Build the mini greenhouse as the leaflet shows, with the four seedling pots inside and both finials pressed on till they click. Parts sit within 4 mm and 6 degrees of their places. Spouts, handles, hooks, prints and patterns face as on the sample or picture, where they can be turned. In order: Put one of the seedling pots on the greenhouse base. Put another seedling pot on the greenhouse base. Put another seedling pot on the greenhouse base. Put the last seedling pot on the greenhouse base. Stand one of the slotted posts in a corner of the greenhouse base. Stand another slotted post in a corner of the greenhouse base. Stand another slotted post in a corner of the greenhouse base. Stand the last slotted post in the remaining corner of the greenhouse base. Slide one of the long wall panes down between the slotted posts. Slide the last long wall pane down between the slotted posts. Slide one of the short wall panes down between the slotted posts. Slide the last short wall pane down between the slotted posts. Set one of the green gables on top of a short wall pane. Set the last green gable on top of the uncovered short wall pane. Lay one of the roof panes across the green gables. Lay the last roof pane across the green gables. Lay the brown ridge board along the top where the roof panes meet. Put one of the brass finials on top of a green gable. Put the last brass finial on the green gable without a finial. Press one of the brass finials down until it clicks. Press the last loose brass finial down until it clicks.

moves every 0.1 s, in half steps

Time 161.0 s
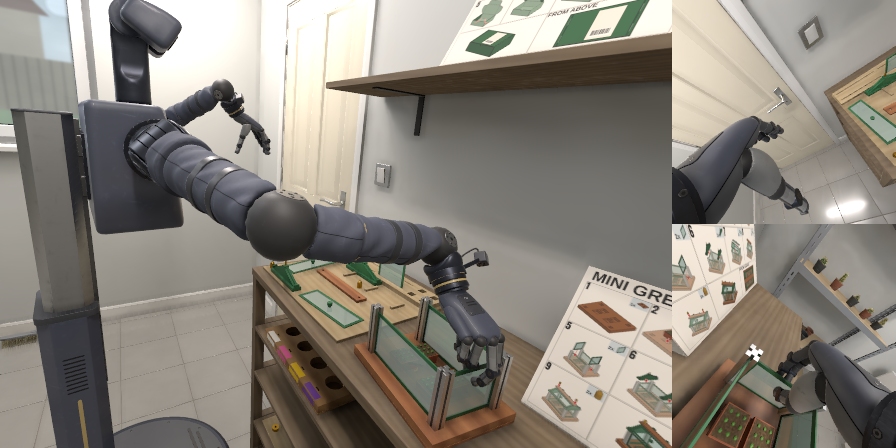C515 R570596370503600491542491410010t515535624i524559625m506559625r490543557l478541552e488534359 L431526567500600500420500439096t515512623i521394624m504394625r487393622l472396602e344510583

Ri500502500r500499504l501498506
R500496500t500499501r500497504l501499504
R500480500i500501501r500498504l500500503
R499462502l500500502
R499444513500496500500t500499500
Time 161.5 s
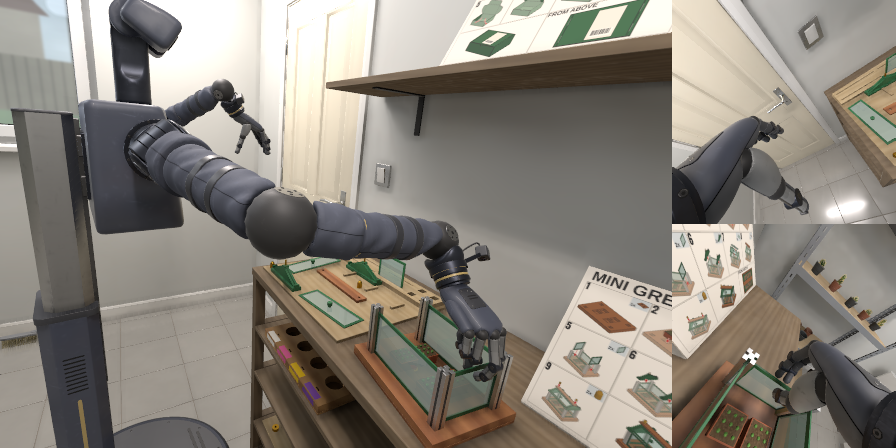C515 R570592370503600491542491410013t515533625i524561626m506561625r490539564l478540558e487533358 L431526567500600500420500439096t515512623i521394624m504394625r487393622l472396602e344510583

R496434529500490500500r500501501
R495444555500480500500r500501501l500500501
R494462581500470500500r500501501e506492505
R492480595500466500500r500500501
R493492598500466500500r500500501
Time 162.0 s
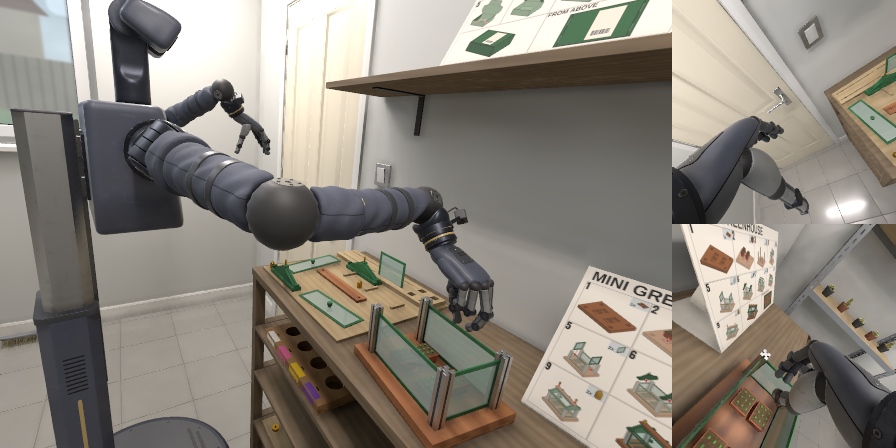C515 R568579384504600492558491419014t514532625i524561626m506561625r490540565l478540559e488530359 L431526567500600500420500439096t515512623i521394624m504394625r487393622l472396602e344510583

R493504598500466500500
R493506598500464500500
R492508600502464501500
R492508600502464501500
R491508597500464500500
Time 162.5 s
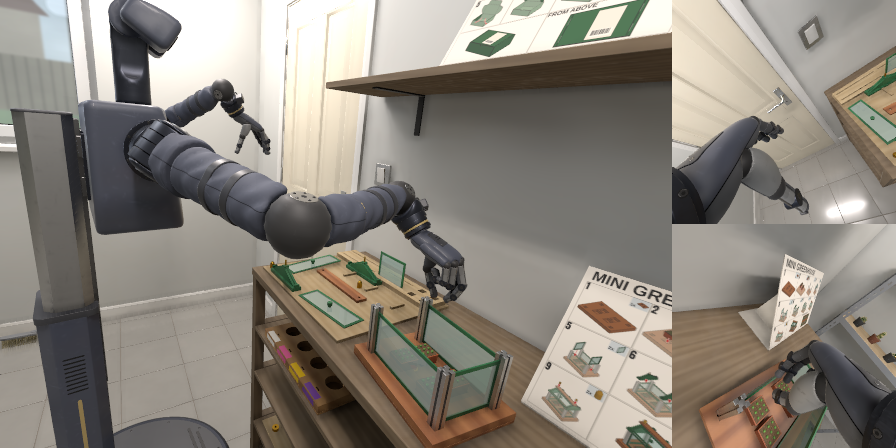C515 R566580415507600494583491446014t514532625i524561626m506561625r490540566l478540560e493536366 L431526567500600500420500439096t515512623i521394624m504394625r487393622l472396602e344510583

R491508597501464498500
R493508598503466499500
R493508598502466501500e520512542
R492508600500464500500e520512544
R493506598500464500500
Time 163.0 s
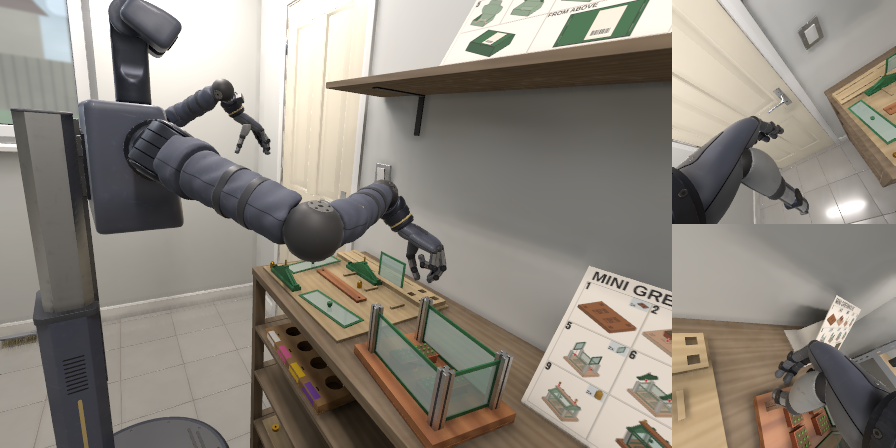C515 R564583442509600497597491476014t514532625i524561626m506561625r490540566l478540560e498541377 L431526567500600500420500439096t515512623i521394624m504394625r487393622l472396602e344510583

R491508597502464501500
R493508598502466501500
R493506598501466498500
R493506598501464498500
R491508597502464501500
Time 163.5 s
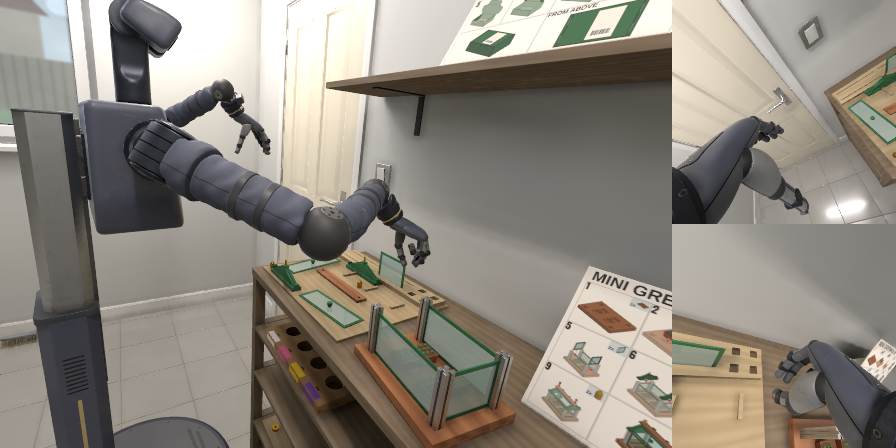C515 R562585469509600500599491510014t514532625i524561626m506561625r490540566l478540560e502546392 L431526567500600500420500439096t515512623i521394624m504394625r487393622l472396602e344510583

R491508597502464501500e511504558
R493508598500464500500
R493506598500466500500
R493510593503468499500
R492512584503470499500
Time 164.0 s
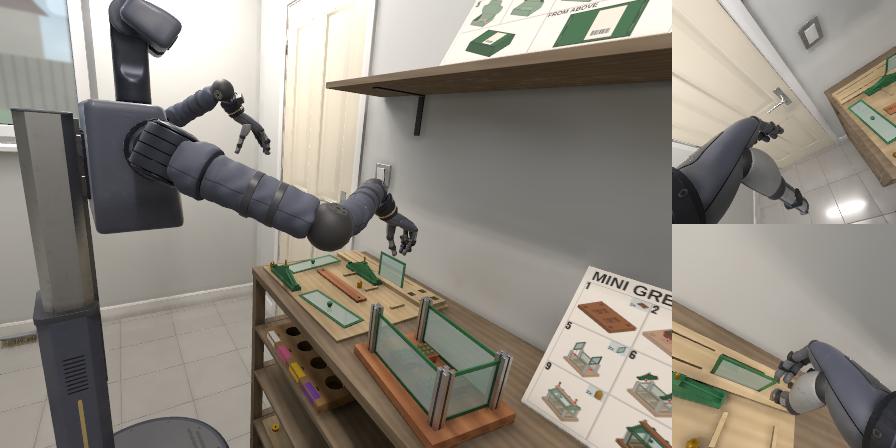C515 R560587497508600503590492542014t514532625i524561626m506561625r490540566l478540560e504548409 L431526567500600500420500439096t515512623i521394624m504394625r487393622l472396602e344510583

R494516561500478500500
R497518536500486500500
R499514517
hold
hold
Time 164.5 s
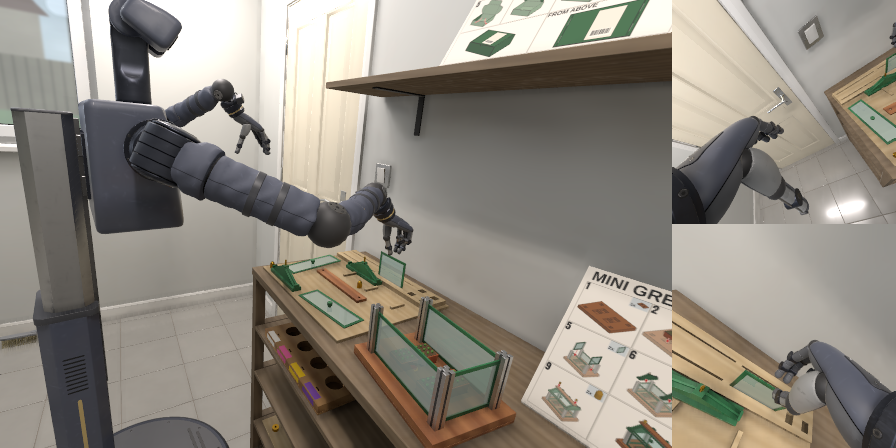C515 R559591506507600504585492552014t514532625i524561626m506561625r490540566l478540560e504549417 L431526567500600500420500439096t515512623i521394624m504394625r487393622l472396602e344510583

hold
R501516498502498501500
R501534498
R499540497
R498532499
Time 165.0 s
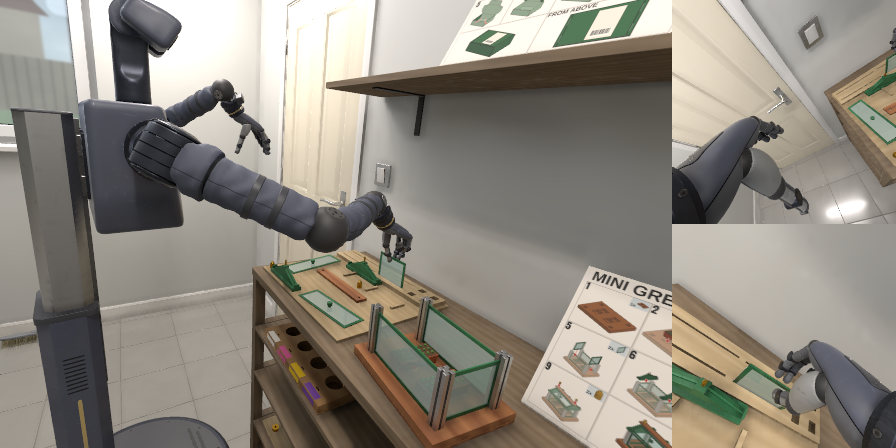C515 R559597506507600505584492553014t514532625i524561626m506561625r490540566l478540560e503551416 L431526567500600500420500439096t515512623i521394624m504394625r487393622l472396602e344510583

R500520500
hold
hold
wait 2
Rt501505500i500495500m501497501
Rt501506500i500494500m501496501
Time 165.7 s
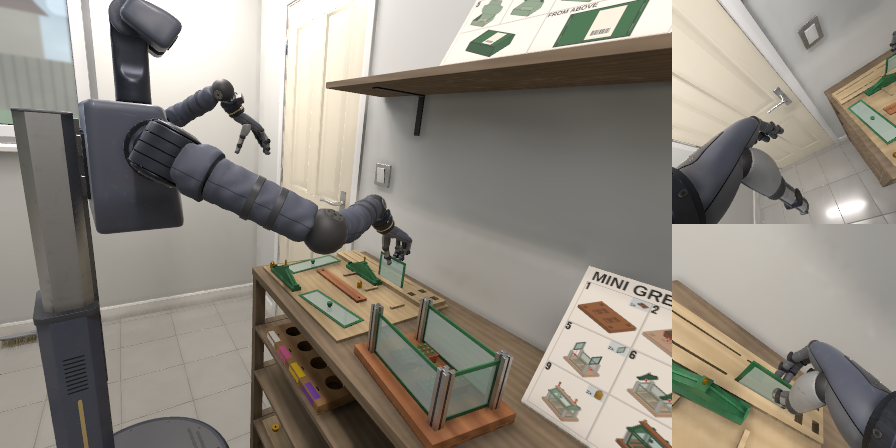C515 R559599506507600505584492553011t515534625i524559626m506560625r490540566l478540560e502552417 L431526567500600500420500439096t515512623i521394624m504394625r487393622l472396602e344510583

Ri500493500
Rt500505500i500493500m500494500
Rt500505500m500494500
Rt500505500i500496499m500494500
Rt500506498i499495498m499498498r500500499
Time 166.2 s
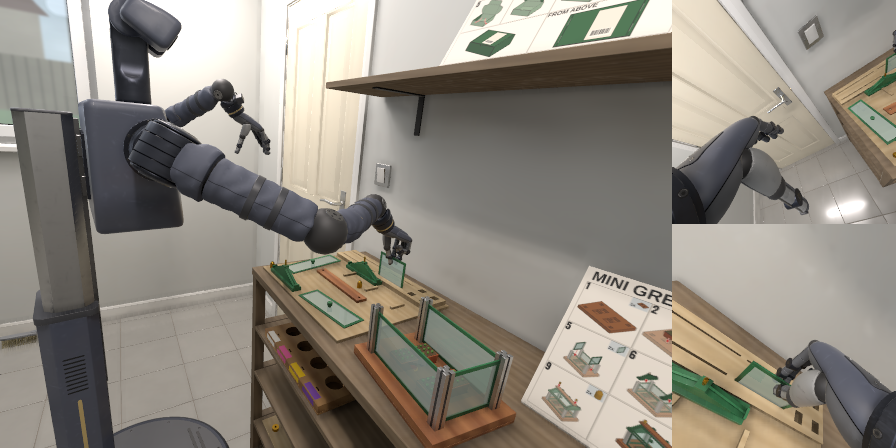C515 R559599506507600505584492553000t515538626i524553626m507553626r490540566l478540560e502552417 L431526567500600500420500439096t515512623i521394624m504394625r487393622l472396602e344510583

Rt501513495i498492497m499496497r500500497l501500498
Rt502518492i497490496m499494495
Rr500500497l501500497
Rt502518493i497488496m499492496r500500497
Rr500500497l501500498
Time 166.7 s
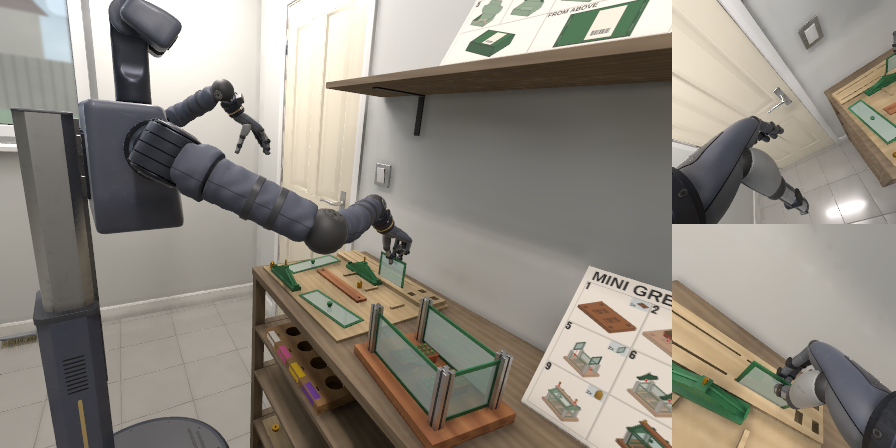C515 R559599506507600505584492553000t515540624i524552626m506553625r490540562l479540556e502552417 L431526567500600500420500439096t515512623i521394624m504394625r487393622l472396602e344510583

Rr500500497l500500498
R500498500
R500484500i497490496m500494497r500500497l500500498e506488496
R499466497500498500500
R498454481500492500500r500501498l500501498
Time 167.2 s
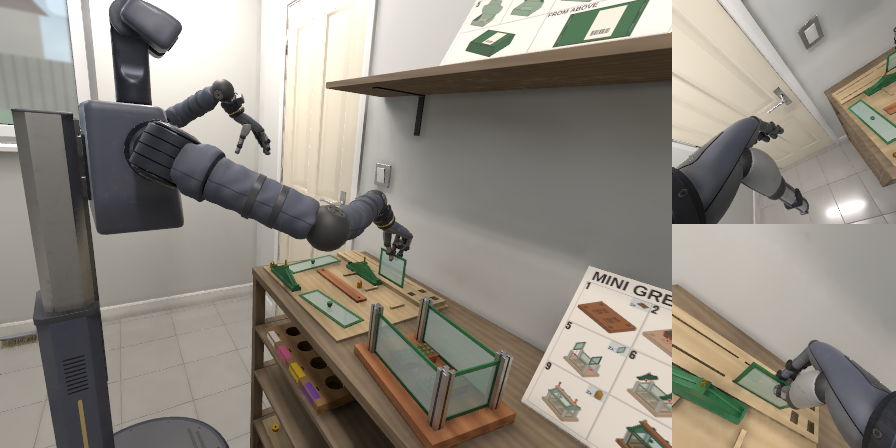C515 R559594506507600505584492554000t514538625i524549625m506553625r491540558l479540554e503550416 L431526567500600500420500439096t515512623i521394624m504394625r487393622l472396602e344510583

R494448464500484500500
R494448440500474500500i498494498l500501498
R493450424500466500500r499501499
R492452417500462500500
R490452416502462501500
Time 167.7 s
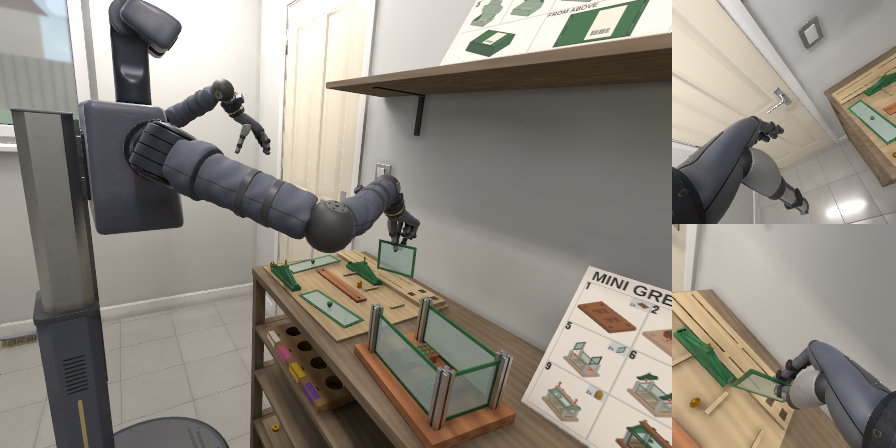C515 R557580487506600506565491575000t514538625i524550626m506553625r490541557l478541551e504544396 L431526567500600500420500440096t515512623i521394624m504394625r487393622l472396602e344510583

R489454418501462503500t504520492i497493497r500502499l500501499
R491454419499462502500
R491456419500460500500
R492460417500460500500i498490496
R492464417499462502500
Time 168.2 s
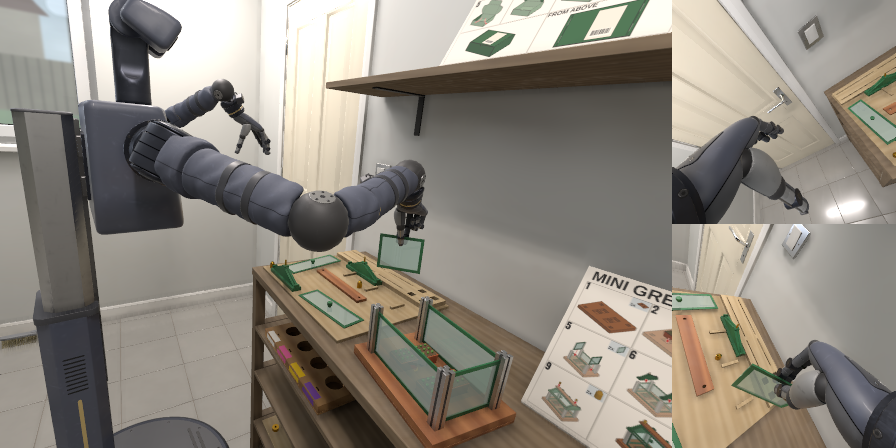C515 R554568465504600508534491594000t515540624i524551626m506553625r490543556l478542551e499537377 L431526567500600500420500439096t515512623i521394624m504394625r487393622l472396602e344510583

R492466417501462503500
R492470417501462503500
R492474417500462500500
R491478419500462500500e487480475
R491482419499462502500
